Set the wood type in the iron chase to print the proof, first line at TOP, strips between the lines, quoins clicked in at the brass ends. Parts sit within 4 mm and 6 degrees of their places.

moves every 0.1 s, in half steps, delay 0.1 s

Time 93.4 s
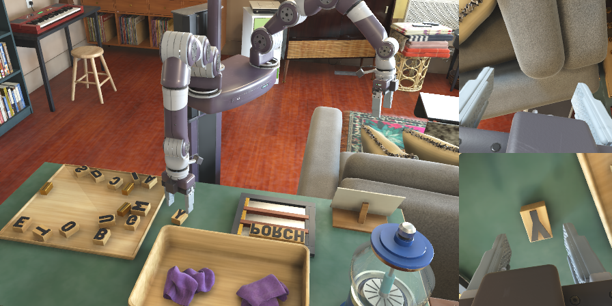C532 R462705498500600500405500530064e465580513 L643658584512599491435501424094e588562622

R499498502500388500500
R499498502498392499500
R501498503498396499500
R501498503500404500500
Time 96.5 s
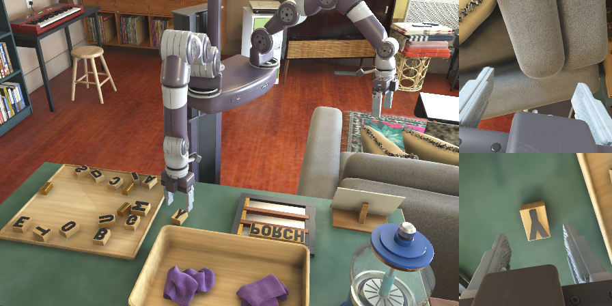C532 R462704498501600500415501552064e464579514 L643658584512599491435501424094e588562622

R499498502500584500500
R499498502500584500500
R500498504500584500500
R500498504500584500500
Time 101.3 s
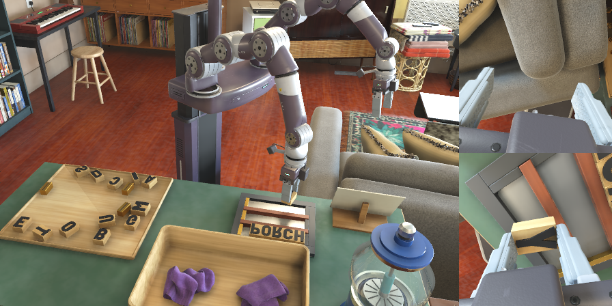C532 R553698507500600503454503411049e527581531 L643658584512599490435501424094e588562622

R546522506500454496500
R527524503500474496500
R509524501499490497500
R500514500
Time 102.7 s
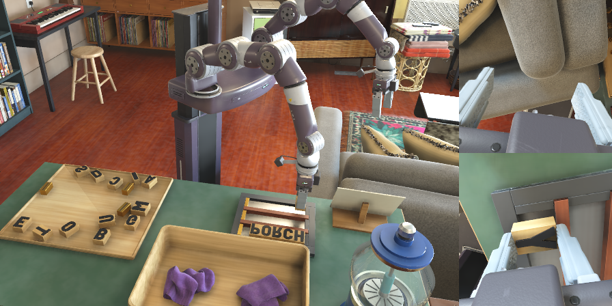C532 R562705508501600504481504402049e533590532 L643658584512599490435500424094e588562622

R499510502502500501500
R500522500503500499500
R498520496
R497510493
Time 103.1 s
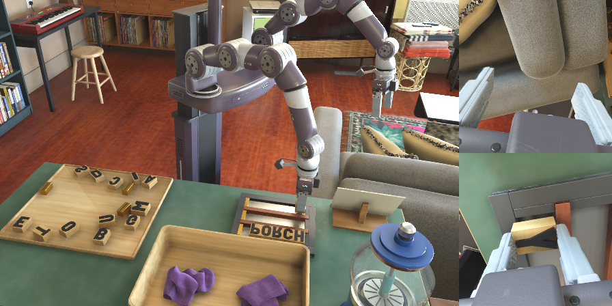C532 R562708508501600505481505402049e534592532 L643658584512599490435500424094e588562622

R499510497494500501500
R502516501489500502500
R503516502490500501500
R503508502
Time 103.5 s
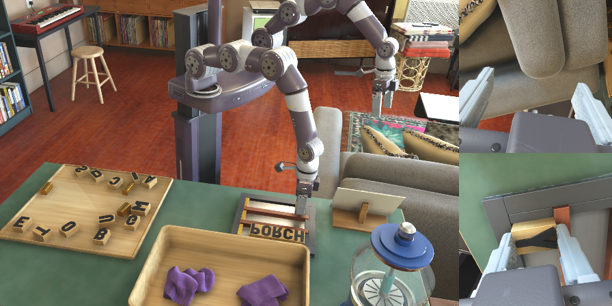C532 R562711507500600500481500402049e535595532 L643658584512599490435500424094e588562622

R502502501
hold
hold
hold
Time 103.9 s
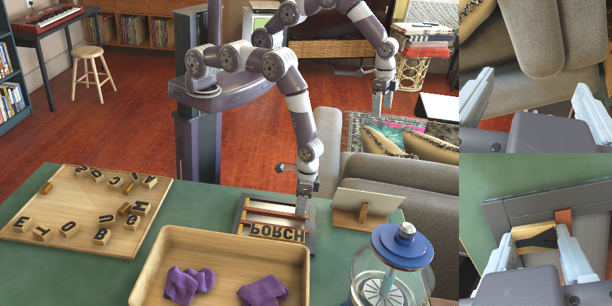C532 R563712507500600500481500402049e535596532 L643658584512599490435500424094e588562622

R500500500500500500510
hold
R499498502
hold
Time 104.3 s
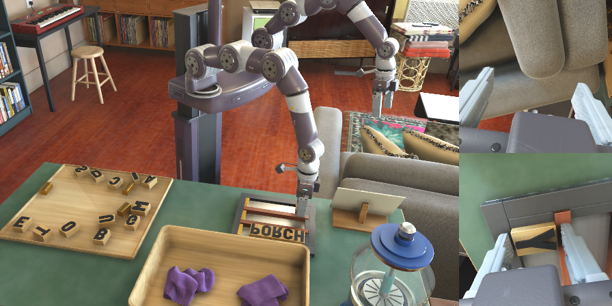C532 R563712507500600500481500402059e535596532 L644658584512599490435500424094e588562622

R498494503
R497478501
R493460500500500500505
R466452490
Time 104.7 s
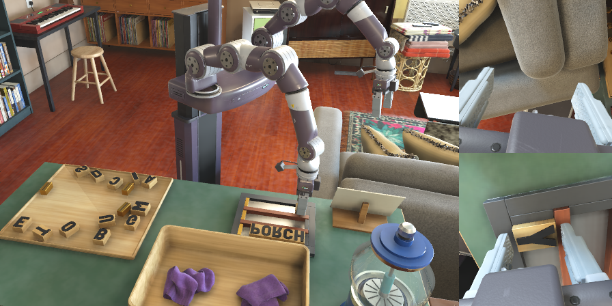C532 R563708507500600500481500402064e534592533 L644658584512599490435500424094e588562622

R434456481500502500500
R401464477500504500500
R377472476500506500500
R365478481502506501500
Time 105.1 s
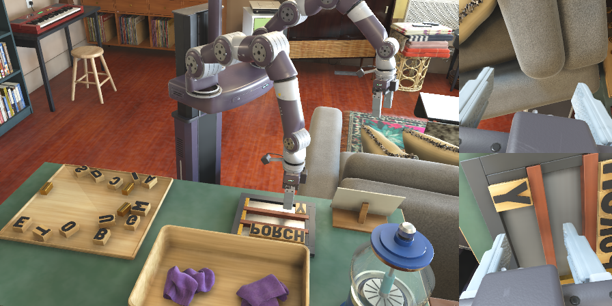C532 R547701503501600499479499402064e527583530 L643658584512599490435500424094e588562622

R363484488502506501500
R363488496501506503500
R363490503501506503500
R362492512501506503500
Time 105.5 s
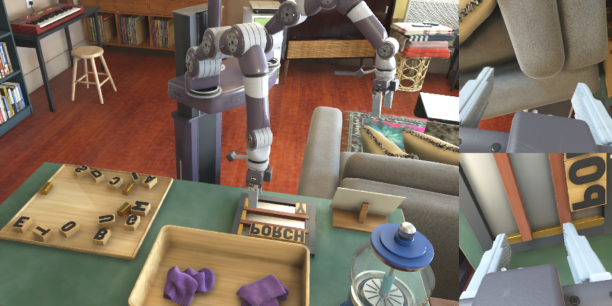C532 R519698501501600500475500403064e510576523 L643658584512599490435500424094e588562622

R364492520499506502500
R367494527499506502500
R367496534501506503500
R369498542501506503500e400492486 Le501504498
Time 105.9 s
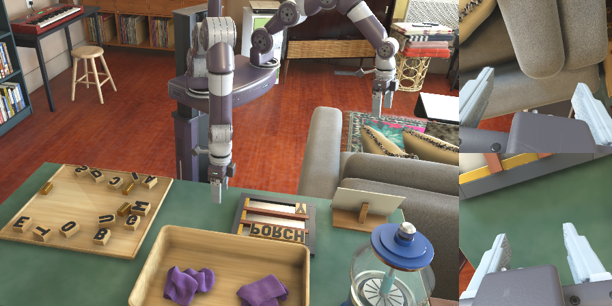C532 R491696505501600499471500404064e491571520 L643658584512599490435500424094e588562622

R372498549500506500500e392494491 Le501504498
R377500552501506498500e386498508
R378500557502506501500e384500526
R382500567501506503500e384502537
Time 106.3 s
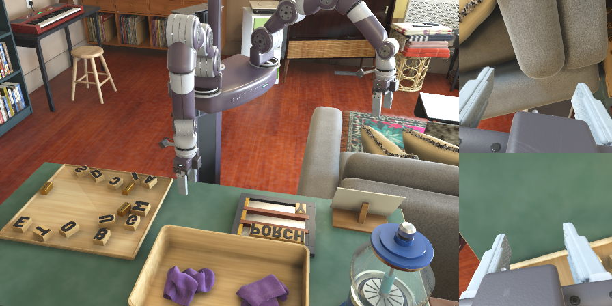C532 R464697516501600500466500406064e467570519 L643658584512599491435500424094e588563622

R387502573501506503500
R395510580501508503500
R402514580501508503500
R419518574501506503500
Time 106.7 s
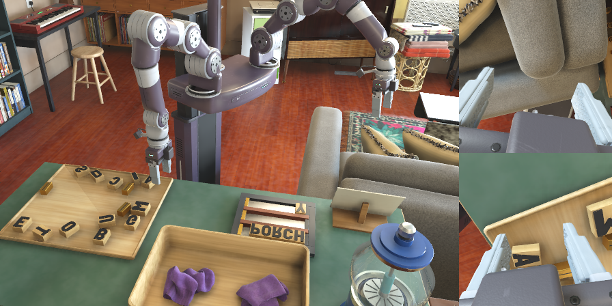C532 R441698531501600500462500408064e443571528 L643658584512599490435500424094e588563622

R440522561501504503500
R464524541
R484522521501502503500
R496512507
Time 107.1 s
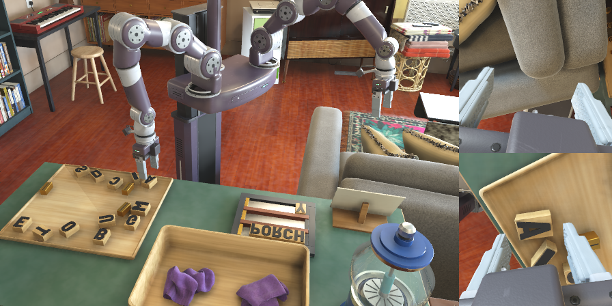C532 R430703542501600500460500409064e427576538 L643658584512599490435500424094e588563622

R499504502
hold
hold
R498514506500502500496
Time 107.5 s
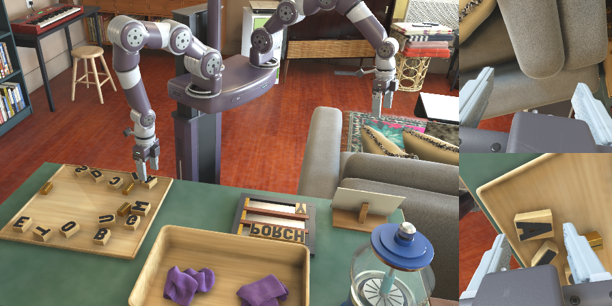C532 R430704542500600500459500409064e426578538 L643658584512599491435501424094e588563622

R497530508500504500500
R497534505
R499526502500502500500
R501514503
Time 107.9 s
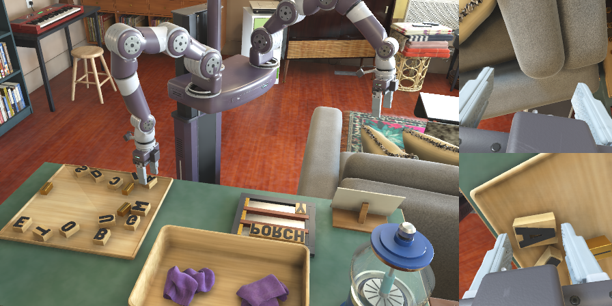C532 R429710542500600500458500409060e423583537 L643658584512599490435501424094e588563622

R501506503500500500480
hold
hold
hold
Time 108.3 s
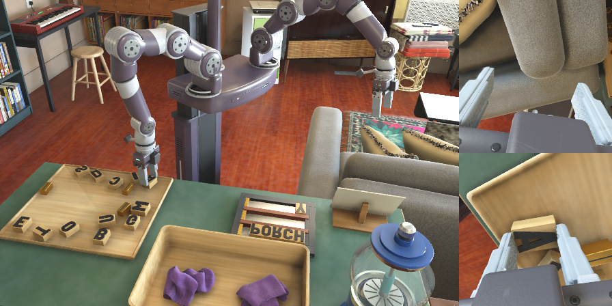C532 R429712543500600500457500410049e423585537 L643658584512599490435501424094e588563622

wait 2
Re510500506 Le500498500
Re516498512 Le500496500
Re517498514 Le500496500
Re517498514 Le500496500
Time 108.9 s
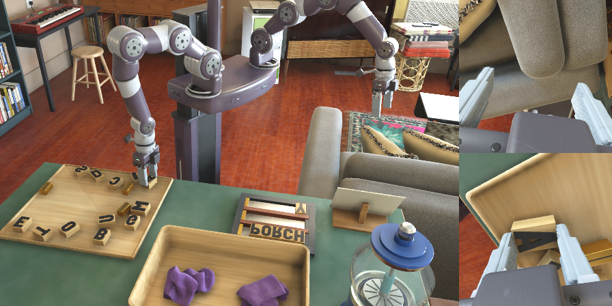C532 R429712542500600500457500410049e424585538 L643658584512599490435501424094e588563622

R501486503
R501466503
R509450494
R523448479501498498500
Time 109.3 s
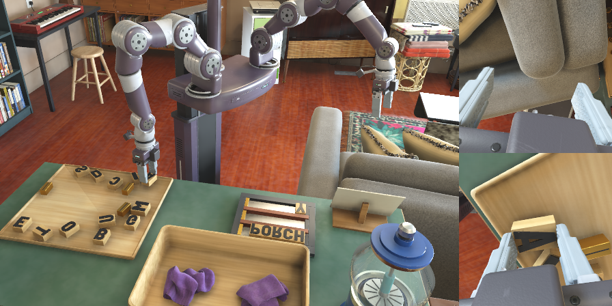C532 R429707542500600500457500410049e427582541 L643658584512599491435501424094e588563622

R547454456501496498500
R572464435501494498500
R592472423501492498500
R602480425501492498500
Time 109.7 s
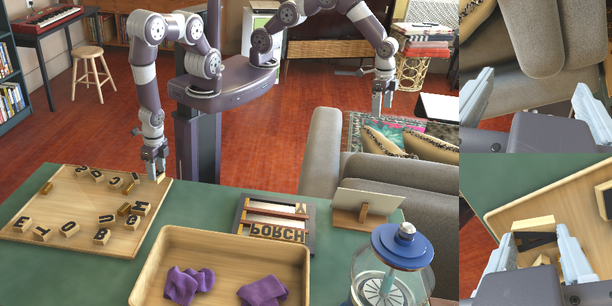C532 R441698531500600501460501408049e441572535 L643658584512599490435501424094e588562622

R604486434501492498500
R610490439501492498500
R612492443501492498500
R617492447501492498500
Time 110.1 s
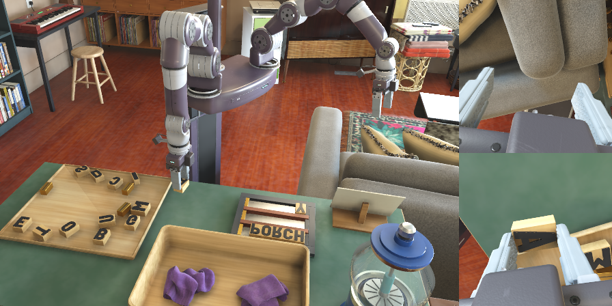C532 R467696516500600503466503406049e468570523 L643658583512599491435501424094e588562622

R622492450498492499500
R624494458499492497500
R627496467501494498500
R629498476501494498500
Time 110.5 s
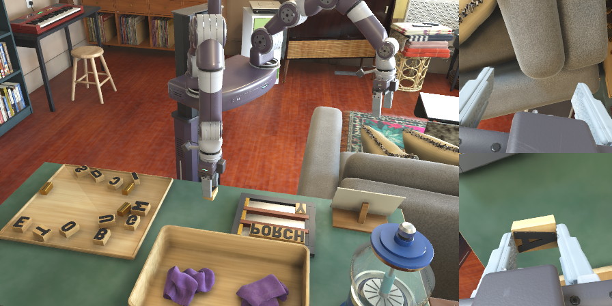C532 R490695508500600503470503405049e485570522 L643658584512599491435501424094e588562622

R631502484500494496500
R631504491500492496500
R631504498500492496500
R632506506502494497500
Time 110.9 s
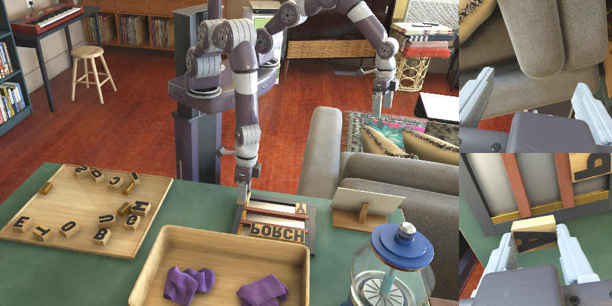C532 R517696504500600504475504403049e504573524 L643658584512599491435501424094e588562622

R630510512501494498500
R623514519499494497500
R608518521500494496500
R586522522
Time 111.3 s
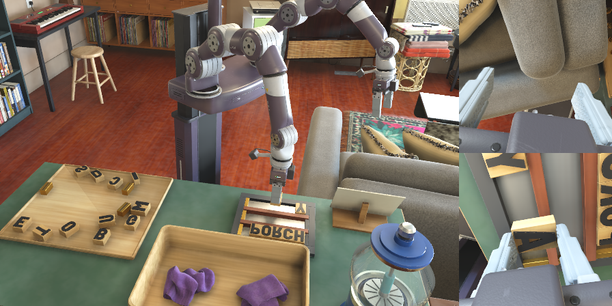C532 R544699507500600504479504402049e521579530 L643658584512599490435501424094e588562622

R556524517501498498500
R525524509
R505518503
R499508502
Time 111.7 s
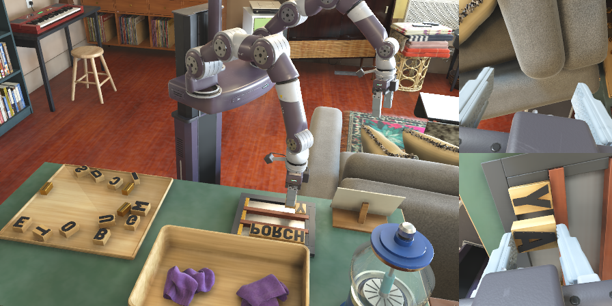C532 R554704509501600505480505402049e528586532 L644658584512599490435500424094e588562622

hold
hold
R499512502498498499500
R500524500
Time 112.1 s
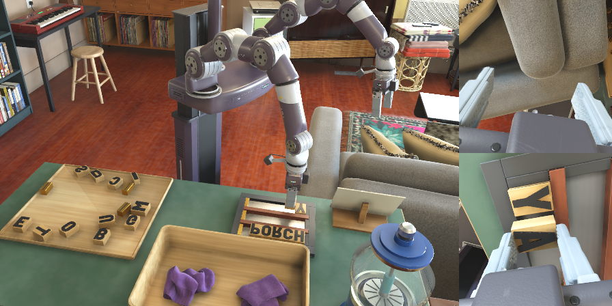C532 R554704509501600505480505402049e528587532 L643658584512599490435500424094e588562622

R499520497
R498508496
R498512499494500501500
R500520500489500502500
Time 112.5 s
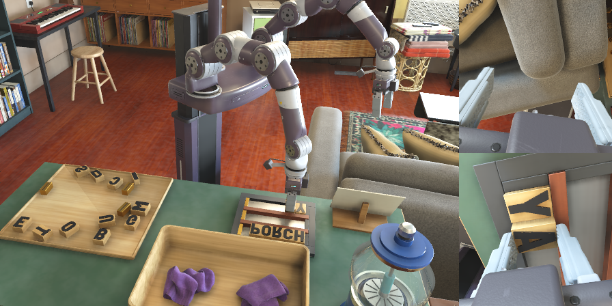C532 R554708509502600504481504402049e529590531 L644658584512599490435500424094e588562622

R503516502
R504508500
hold
hold
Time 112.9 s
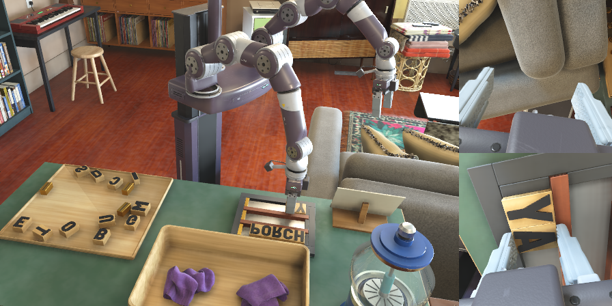C532 R554711509500600500481500402049e531593532 L643658584512599490435500424094e588562622

hold
hold
R500498500500500500500
hold
hold
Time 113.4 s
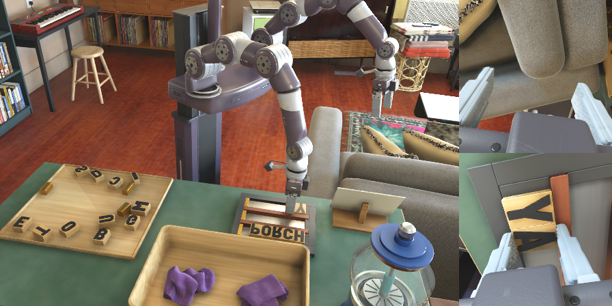C532 R554711509500600500481500402049e531593532 L643658584512599490435500424094e588562622

hold
R499498502
hold
hold
hold
R499498502500500500510
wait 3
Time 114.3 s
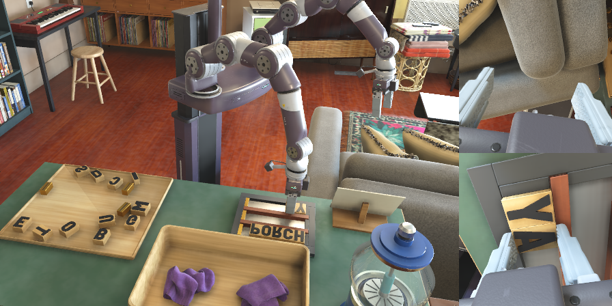C532 R554711509500600500481500402049e531593532 L643658584512599490435500424094e588562622

hold
hold
R497494501
R498478499498500499500
R492462497498502499500
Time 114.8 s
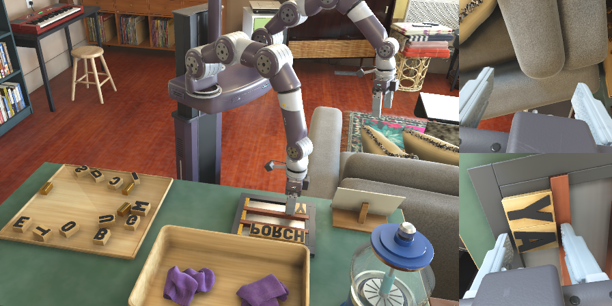C532 R554711509500600500481500402059e531592532 L643658584512599490435500424094e588562622

R465456487498512499500
R432460473500526500500
R399468464500538500500
R378476460500544500500
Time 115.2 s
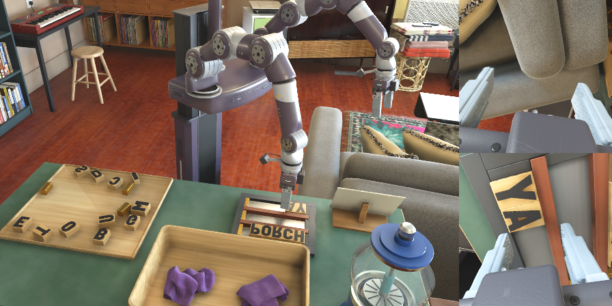C532 R547703506501600499472499404059e525584531 L644658584512599490435500424094e588562622

R366482464500546500500
R362484471502548501500
R361486480502548501500
R360490485501546503500
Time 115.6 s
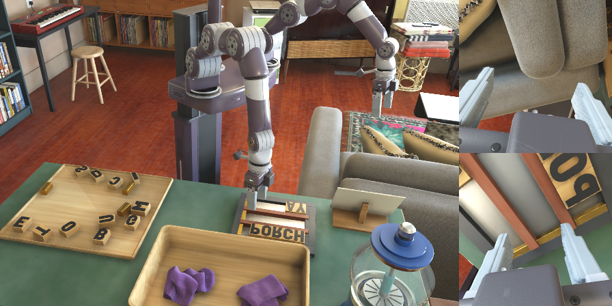C532 R517699498501600500439501421059e503576522 L643658584512599490435500424094e588562622

R361492492501544503500
R361492499499546502500
R361494506499546502500
R361496513501546503500
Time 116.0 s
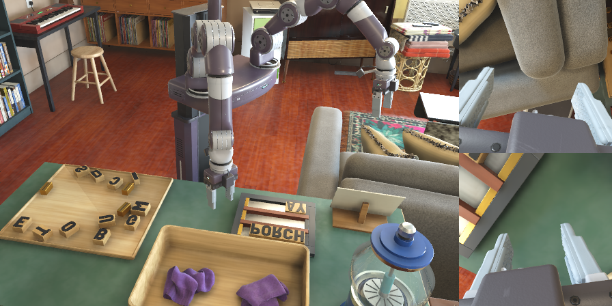C532 R492697496501600499419501442059e487574519 L643658584512599490435500424094e588562622

R359496520501546503500
R361496525501546503500
R364498532502544501500
R364500539502544501500
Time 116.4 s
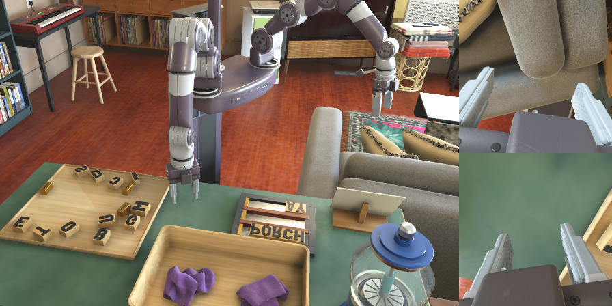C532 R463697499501600499404501472059e466573521 L643658584512599490435500424094e588562622

R366500547501546503500
R370500552501546503500
R372502559501546503500
R374504564501546503500
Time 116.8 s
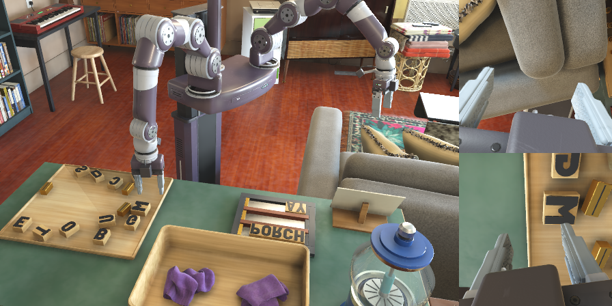C532 R435697508502600499400502504059e445574528 L643658584512599490435500424094e588562622

R377504571501546503500
R381504576501546503500
R385506583502548501500
R390510587502548501500
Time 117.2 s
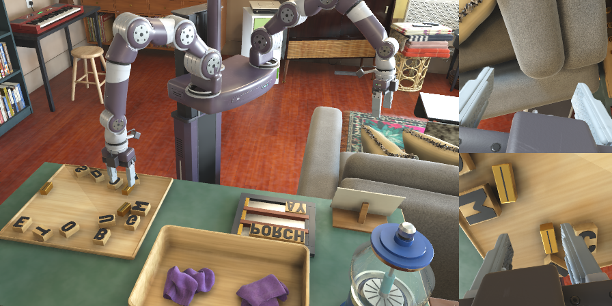C532 R406698524501600499409502541059e424577543 L643658584512599491435500424094e588563622

R398512589501546503500
R409514587501544503500
R428516575502538501500
R446518558502528501500
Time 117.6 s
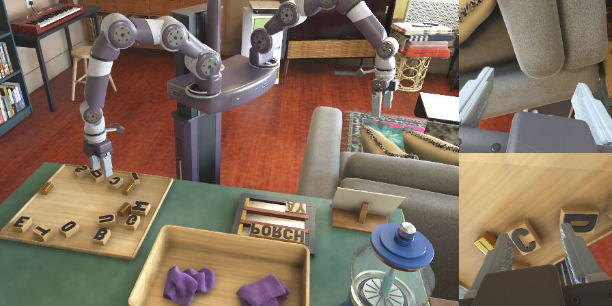C532 R388700540501600498424502565059e415581554 L643658584512599490435500424094e588563622

R469520537501518503500
R484518521
R495510508502504501500
hold
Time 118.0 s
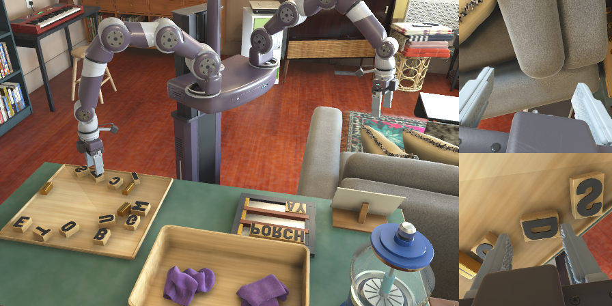C532 R380705548501600499435502576059e410586560 L643658584512599490435501424094e588563622

hold
hold
hold
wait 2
R503498502
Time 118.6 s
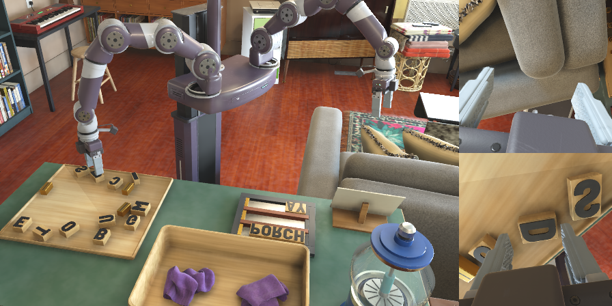C532 R380705549501600499435501576059e410586560 L643658584512599490435501424094e588563622

hold
hold
R499500502
R498514506
R501526510501498503500
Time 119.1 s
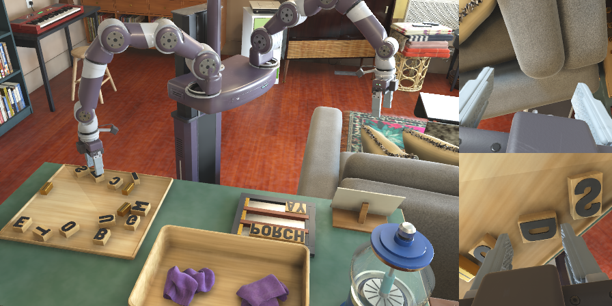C532 R380705549501600499435501576059e410586560 L643658584512599490435501424094e588563622

R502528508
R500520504
R501512503500500500500
R502506501500500500481
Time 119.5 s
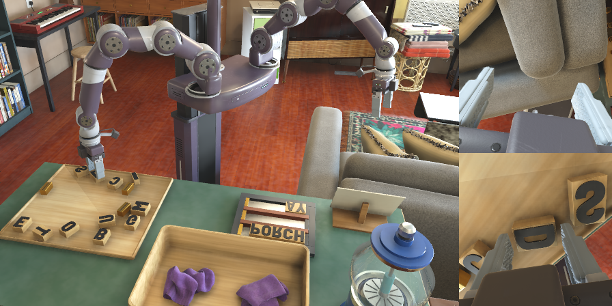C532 R380711550499600500435500576059e408590560 L643658584512599490435501424094e588563622

hold
hold
hold
R501496503
R501476503
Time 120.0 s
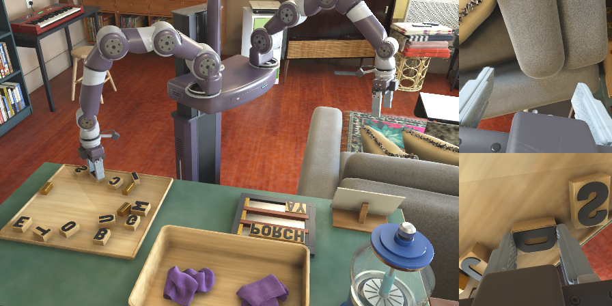C532 R380712550500600500435500576049e408591560 L643658584512599490435501424094e588563622

R504456498
R516450482501504498500
R532454461501508498500
R555464433500512500500
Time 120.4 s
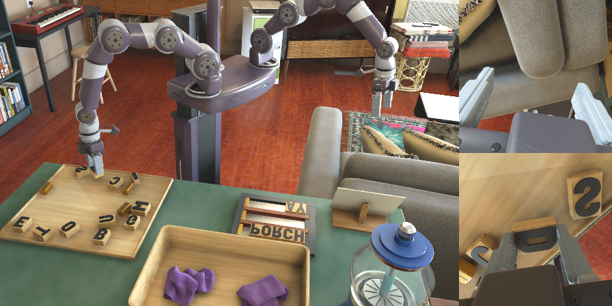C532 R381705548500600500435500576049e411585559 L643658584512599490435501424094e588563622

R576472414500516500500
R592480407501518498500
R600484410499520497500
R606486416499518497500
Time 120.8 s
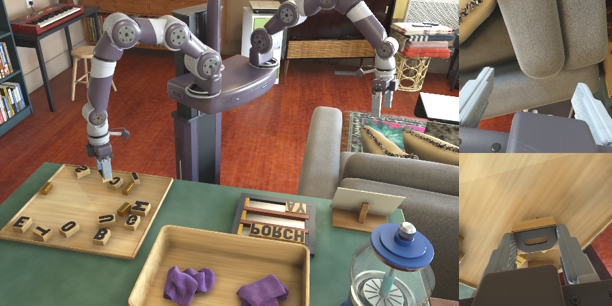C532 R396699532499600501444498583049e421578547 L643658584512599491435501424094e588562622

R609488422499518497500
R614490428498518499500
R618494433498518499500
R623494441499518497500e578490445 Le500502500
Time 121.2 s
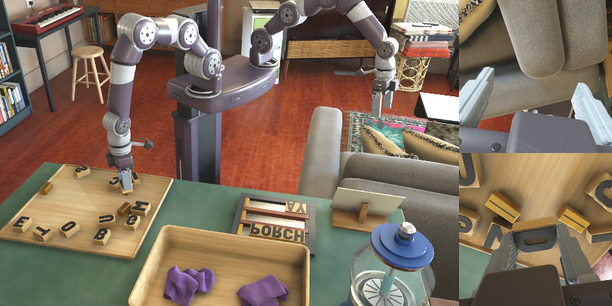C532 R422696513499600502458498591049e440574531 L643658584512599491435501424094e588562622

R625494449499520497500
R628496456499520497500
R631498462501518498500
R633498471501518498500
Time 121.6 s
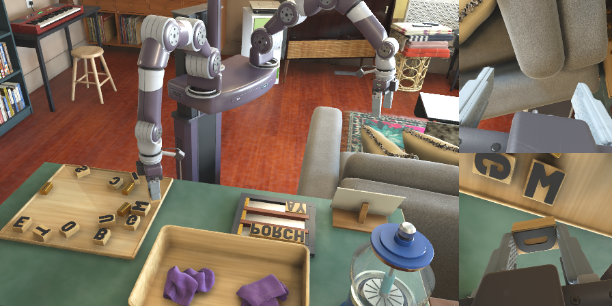C532 R448696502499600502471498596049e459573522 L643658583512599491435501424094e588563622

R634498476499518497500
R634498483499518497500
R635500489499518497500
R637500497499518497500
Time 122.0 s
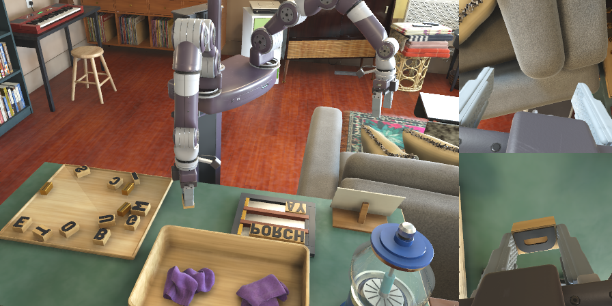C532 R476696497499600503484497599049e479573519 L643658584512599491435501424094e588562622

R637502504501518498500
R638504514501520498500
R635504522501520498500
R633506530499518497500
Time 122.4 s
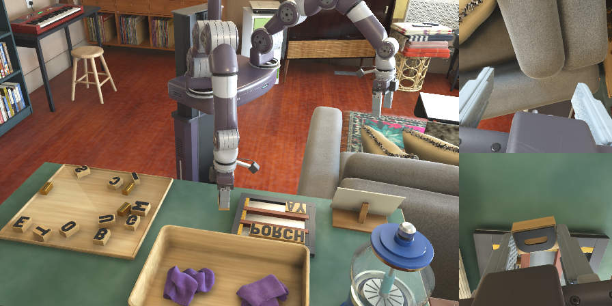C532 R501696497499600503496497600049e495574520 L643658584512599491435501424094e588562622

R632508534499518497500
R628510541501520498500
R617514546502518497500
R597518545502516497500
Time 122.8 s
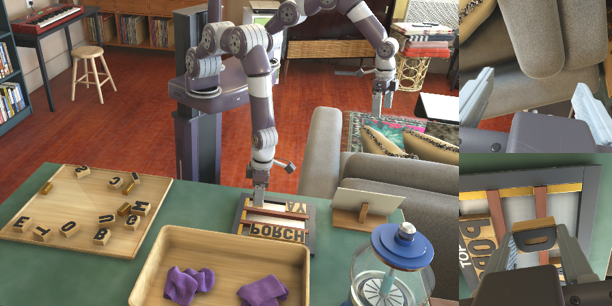C532 R529698504499600504510496599049e514578527 L643658584512599491435501424094e588562622

R575522538501512498500
R543524522501508498500
R518524509
R503514502
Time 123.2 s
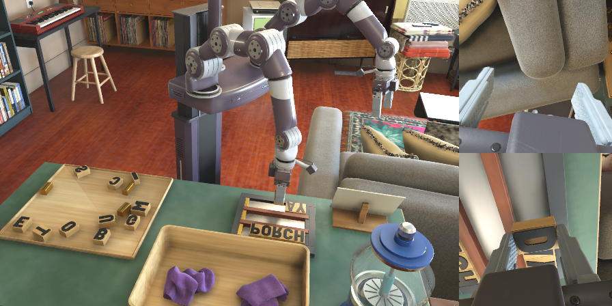C532 R545703511500600505518495598049e525583531 L644658584512599490435500424094e588562622

hold
hold
hold
R499500502
R497502501
